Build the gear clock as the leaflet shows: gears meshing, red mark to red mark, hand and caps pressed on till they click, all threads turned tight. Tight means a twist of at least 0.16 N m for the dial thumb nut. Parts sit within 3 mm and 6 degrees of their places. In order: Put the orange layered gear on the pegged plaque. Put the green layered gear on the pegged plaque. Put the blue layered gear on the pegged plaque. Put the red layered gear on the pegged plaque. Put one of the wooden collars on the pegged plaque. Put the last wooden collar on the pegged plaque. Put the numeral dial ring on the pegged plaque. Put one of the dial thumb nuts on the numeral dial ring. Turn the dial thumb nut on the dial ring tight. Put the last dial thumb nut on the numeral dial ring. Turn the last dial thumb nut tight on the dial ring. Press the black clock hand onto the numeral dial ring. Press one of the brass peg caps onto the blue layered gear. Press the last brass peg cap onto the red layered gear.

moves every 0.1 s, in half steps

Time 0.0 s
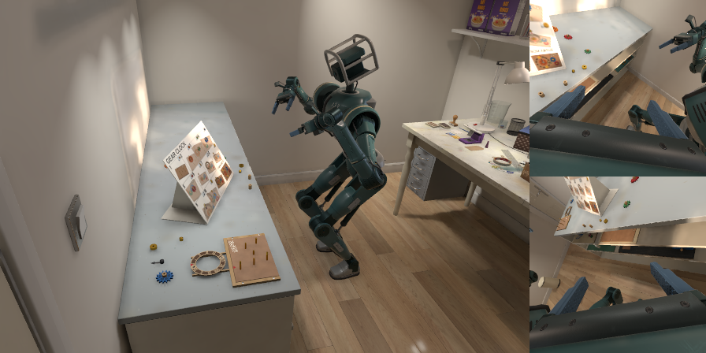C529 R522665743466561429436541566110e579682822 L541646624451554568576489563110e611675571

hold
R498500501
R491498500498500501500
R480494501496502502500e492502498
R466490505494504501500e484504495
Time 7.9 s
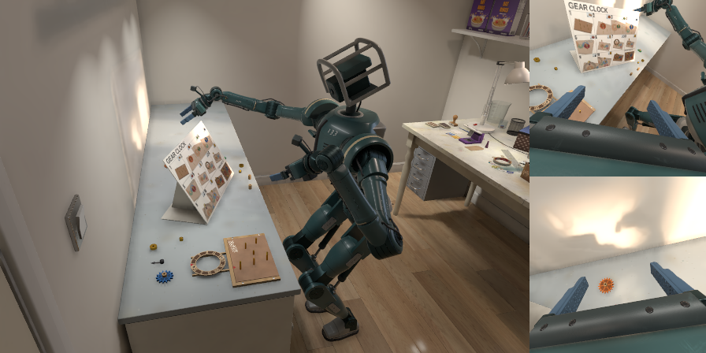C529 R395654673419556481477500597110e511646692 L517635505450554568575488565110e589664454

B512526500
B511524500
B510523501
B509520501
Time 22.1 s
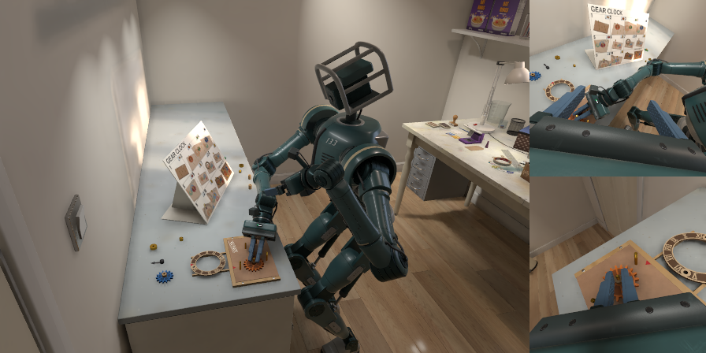C529 R493700471483556419402500521014e501677590 L513635485450554567575489565110e585664432

hold
hold
hold
R501498502
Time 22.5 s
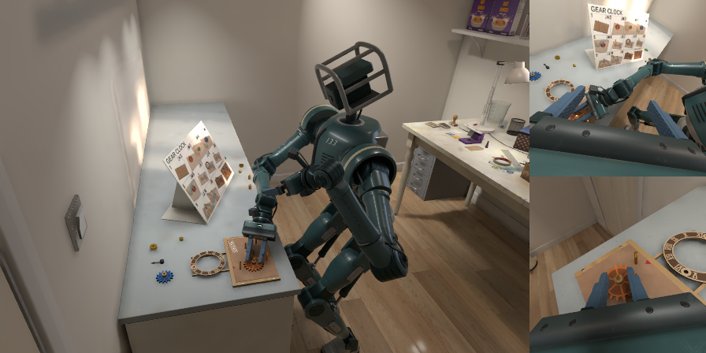C529 R493701471483557419402501521032e501677590 L513635485450554567575488565110e585664432

R501488506
R500474513
R503456528e482484521
R504444541500502500500e477480533
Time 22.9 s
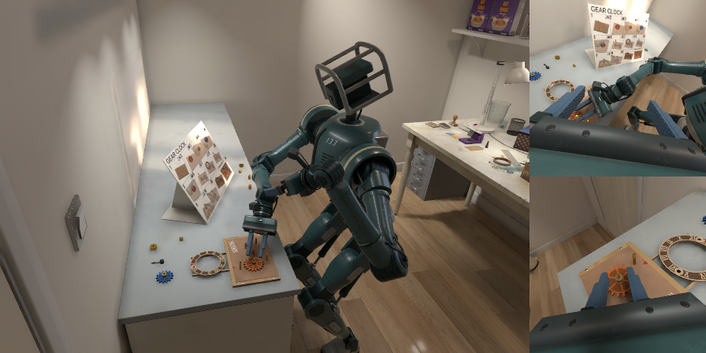C529 R493695474483556419402500521032e498675593 L513635485450554567575488565110e585664432

R495456562502508499500e480490547
R487474582501514497500e487504564
R480484594503518496500e490508575
R476488599503520496500e494506578
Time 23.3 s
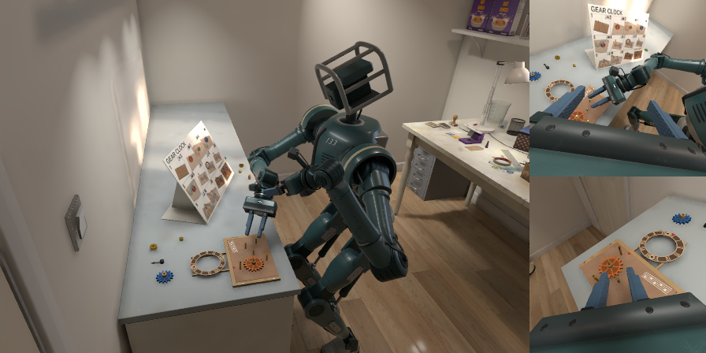C529 R491687492476558422405501530032e495675607 L513635485450554567575488565110e585664432

R477490601503520496500
R478492603503520496500
R475490602503522496500
R475490602504522495500
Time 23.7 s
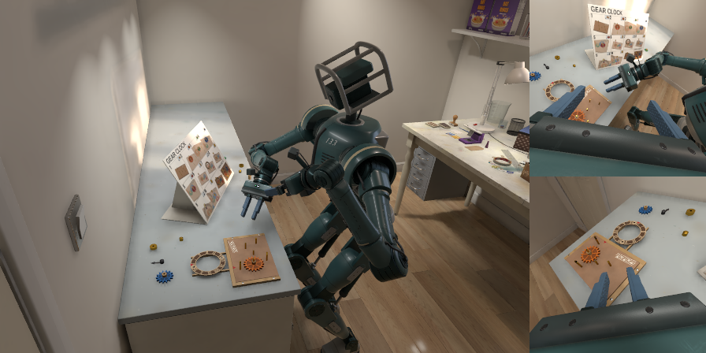C529 R485685514465559427411503545032e495676625 L513635485450554568575488565110e585665432

R476490604504520495500
R476490604503520496500e515480587
R476490604503520496500
R476490604504520495500
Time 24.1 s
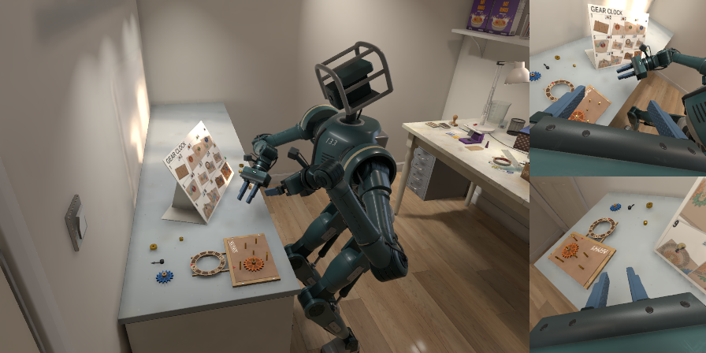C529 R480682537456562435419504558032e499672644 L513635485450554567575488565110e585664432

R476490604504522495500
R476490604503522496500
R476490604503520496500
R476490604503520496500
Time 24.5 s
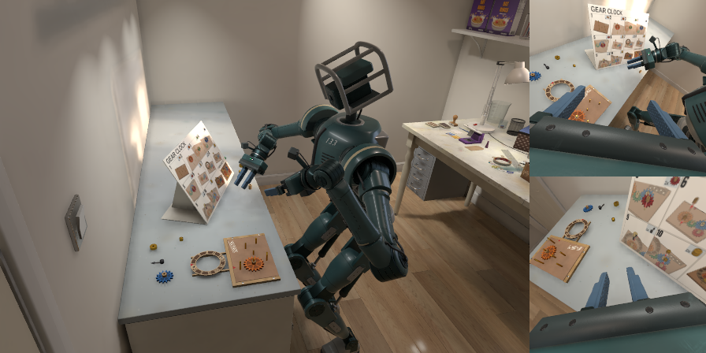C529 R475680560449565444429505570032e507665663 L513635485450554567575488565110e585664432

R476490604503520496500e557442581
R476488604503520496500e562432578
R479488604503522496500
R479490604503522496500
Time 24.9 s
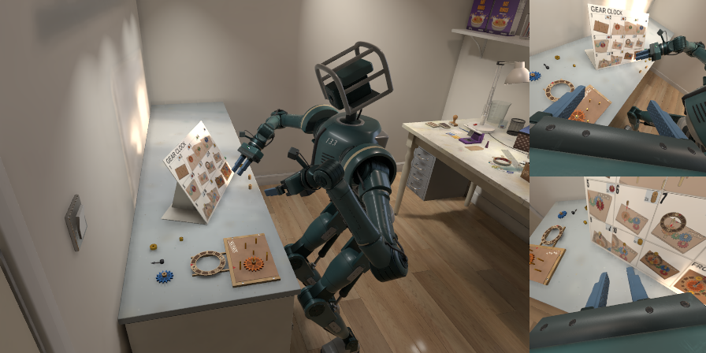C529 R470677583442567453441505581032e522652681 L513635485450554568575488565110e585665432

R477494605504520498500
R477498605504520498500
R479502604503520496500
R479504604503520496500
